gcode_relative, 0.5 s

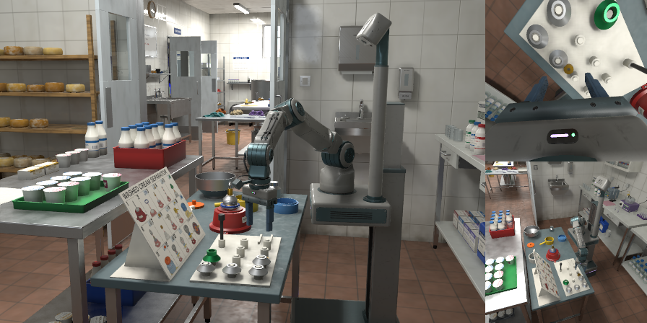R 345 592 142, 0 0 -100, 78 -63 0, 74. Base. Camera 229 2030 609, 11 -98 -18, -99 -12 0

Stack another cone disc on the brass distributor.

G91 G1 X-6.9 Y18.6 Z-45.5 A-0.2 B-0.2 C0.6 S74.0
